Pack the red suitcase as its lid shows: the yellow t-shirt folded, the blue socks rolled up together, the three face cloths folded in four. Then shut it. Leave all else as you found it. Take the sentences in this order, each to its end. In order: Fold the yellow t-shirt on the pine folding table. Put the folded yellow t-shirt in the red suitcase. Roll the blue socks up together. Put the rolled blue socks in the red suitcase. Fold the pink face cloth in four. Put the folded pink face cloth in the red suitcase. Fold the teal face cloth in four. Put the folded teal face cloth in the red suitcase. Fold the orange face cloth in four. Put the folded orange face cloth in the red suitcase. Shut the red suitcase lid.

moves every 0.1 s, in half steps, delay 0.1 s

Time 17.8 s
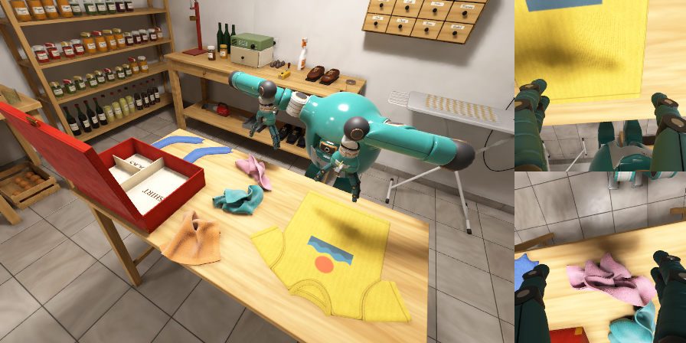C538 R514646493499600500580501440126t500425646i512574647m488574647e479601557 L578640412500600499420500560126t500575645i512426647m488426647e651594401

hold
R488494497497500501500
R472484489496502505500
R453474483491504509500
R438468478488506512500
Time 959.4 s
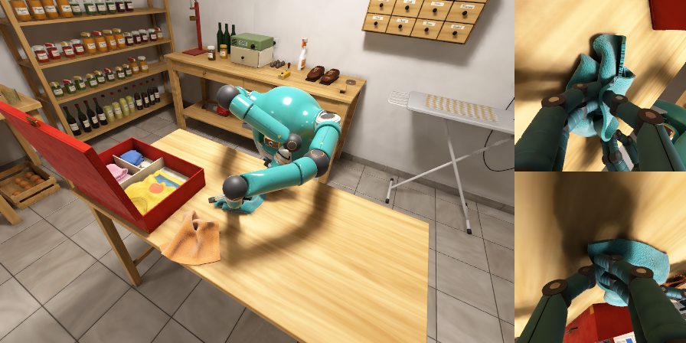C538 R512671438453586483503482402000t500497645i512501647m488501646e477590476 L486664413490581558473442577000t500510647i512494647m488493648e556620417

R500498504t500491499i500511499m500511500
R498498504497500496500t500483500i500516500m500517500
R498500504497498496500t500480502i500521501
R497498505498498495500t500485502m500515501
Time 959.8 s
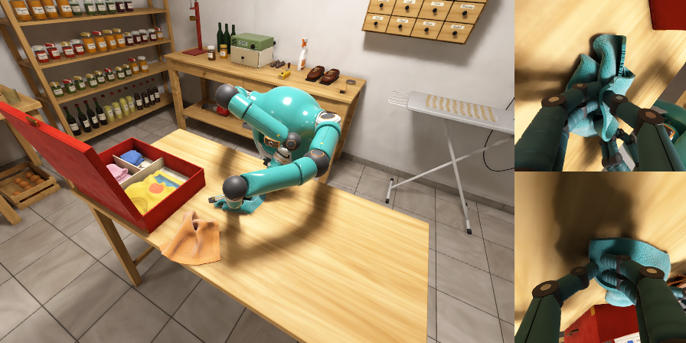C538 R512671438455587481502480402009t500486644i512512646m488512646e476590476 L486664413490581558473442577000t500510647i512494647m488493648e556620417

R499498506
R500498504500500496500
R500500504500500496500
R497500505497500496500
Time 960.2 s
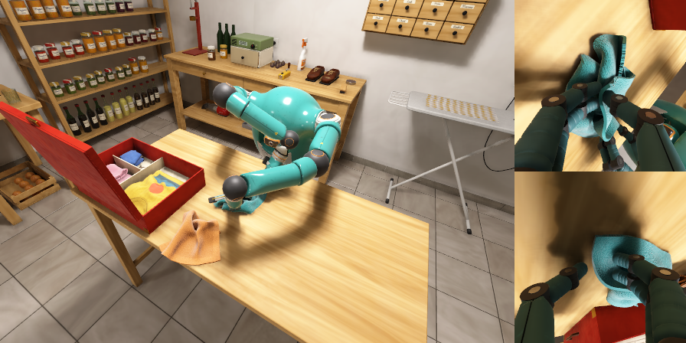C538 R512671440458589481502480402031t500475646i512523647m488523647e473589477 L486664413490581558473442577000t500510647i512494647m488493648e556620417

R497500505497500496500
R497498505
R499498506500500496500
R500498504
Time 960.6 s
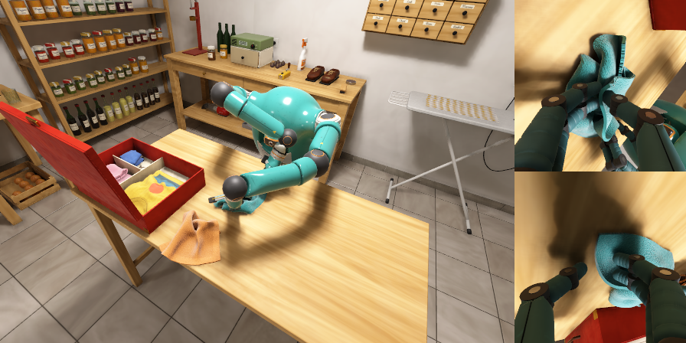C538 R511670441460589479502478402032t500475646i512524647m488524647e471589478 L486664413490581558473442577000t500510647i512494647m488493648e556620417

R498500504499500497500
R498500504499500497500
hold
hold
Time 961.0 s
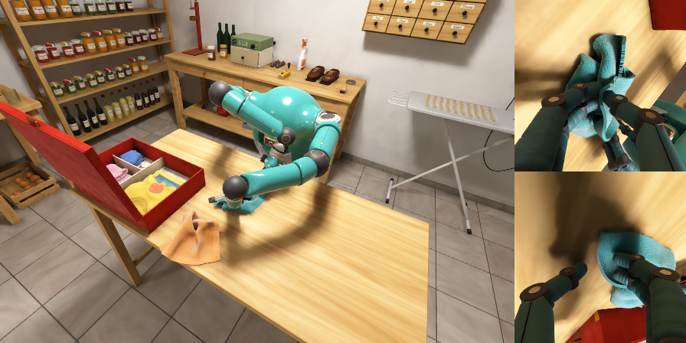C538 R511670441462590479502478403032t500475646i512524647m488524647e469588478 L486664413490581558473442577000t500510647i512494647m488493648e556620417

hold
R498502499497498496500
R498504499495498491500
R496506500492498488500
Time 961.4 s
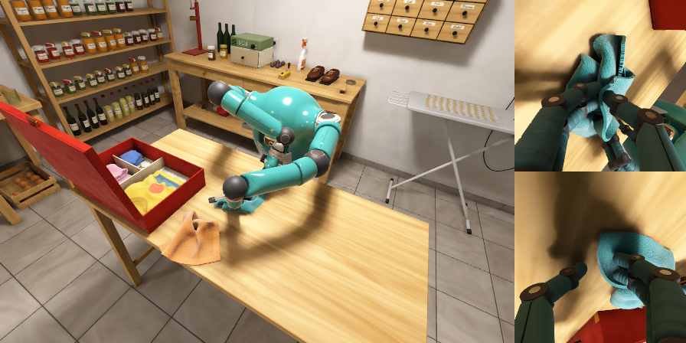C538 R511670441464590477502476403032t500475646i512524647m488524647e468588478 L486664413490581558473442577000t500510647i512494647m488493648e556620417

R496506500492498485500
R496504500491496487500
R497504501493498490500
hold
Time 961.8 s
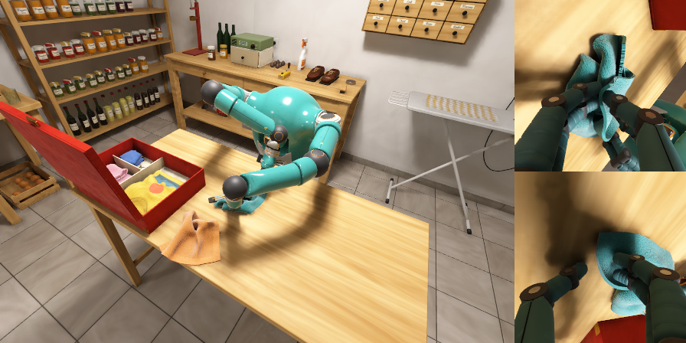C538 R510671441473592471501470405031t500475646i512524647m488524647e462588480 L486664413490581558473442577000t500510647i512494647m488493648e556620417

Rt500499500
hold
hold
R503502499502502496500e499496502
R504498497506504492500t500498501
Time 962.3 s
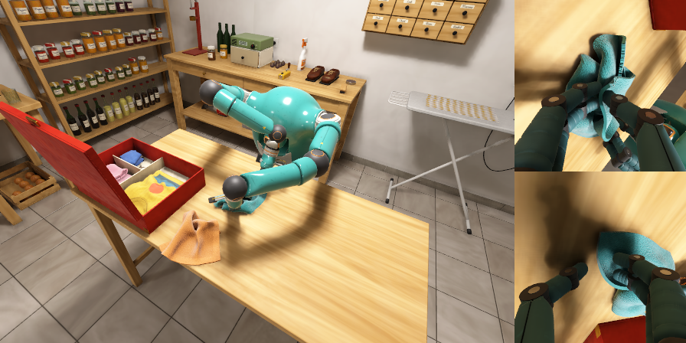C538 R510671441475592471500470405031t500476645i512524647m488524647e460588480 L486664413490581558473442577000t500510647i512494647m488493648e556620417

R506496496510506489500
R507496494512508488500t500499500
R504498495513508486500t500501500
R504498495513508486500
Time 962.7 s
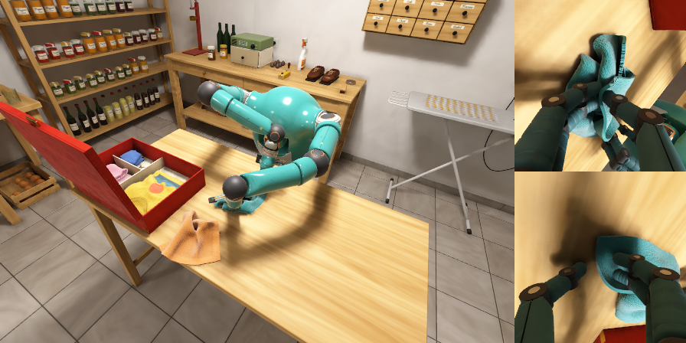C538 R512671441481596479493478403032t500474646i512524647m488524647e458590480 L486664413490581558473442577000t500510647i512494647m488493648e556620417

R504502495511508485500
R504504497511506485500
R504506497508504488500
R504504497506504492500
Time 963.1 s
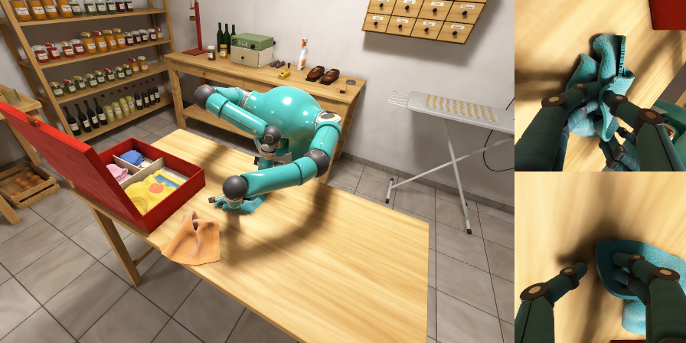C538 R513672440491599489487487402031t500475646i512524647m488524647e455593480 L486664413490581558473442577000t500510647i512494647m488493648e556620417

hold
hold
hold
R498502499
hold
